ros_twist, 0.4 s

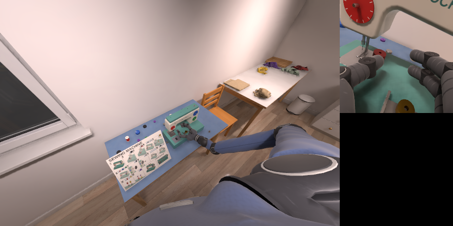R 723 -359 860, 89 42 -19, 46 -85 27, 43, tips 0 -33 177, 15 32 178, -15 32 178. Base. Head -20 45. Camera 131 -37 1744, 66 -24 -71, -34 -94 0

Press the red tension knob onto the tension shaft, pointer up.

twist: {linear: {x: 0.011, y: 0.005, z: 0.001}, angular: {x: 0.01, y: 0.01, z: 0.05}}
gripper: {position: 0.043}
thumb: {thumb_x: 0.000, thumb_y: 0.000, thumb_z: 0.000}
index: {index_x: 0.000, index_y: 0.000, index_z: 0.000}
middle: {middle_x: 0.000, middle_y: 0.000, middle_z: 0.000}
cmd_vel: {linear: {x: 0.000, y: 0.000}, angular: {z: 0.000}}
head: {pan: 0.00, tilt: 0.00}
